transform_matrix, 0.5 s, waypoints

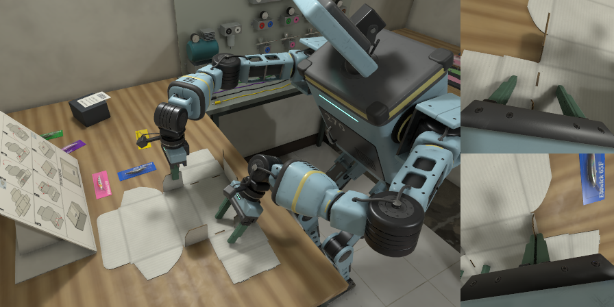R 668 -121 881, 7 0 -100, -4 -100 0, 2. L 598 97 838, 54 -2 -84, -4 -100 0, 80. Base. Camera 826 596 1550, -34 -69 -63, -90 44 -1
right matrix: 0.997 -0.035 0.072 0.668 -0.035 -0.999 -0.005 -0.121 0.072 0.002 -0.997 0.881; gripper: 0.002
left matrix: 0.839 -0.043 0.543 0.598 -0.036 -0.999 -0.023 0.097 0.544 0.000 -0.839 0.838; gripper: 0.080
base: 0.000 0.000 0.000

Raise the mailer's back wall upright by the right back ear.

right matrix: 0.905 -0.039 0.424 0.645 -0.035 -0.999 -0.018 -0.120 0.424 0.001 -0.906 0.882; gripper: 0.000
left matrix: 0.840 -0.044 0.540 0.600 -0.040 -0.999 -0.019 0.098 0.541 -0.005 -0.841 0.823
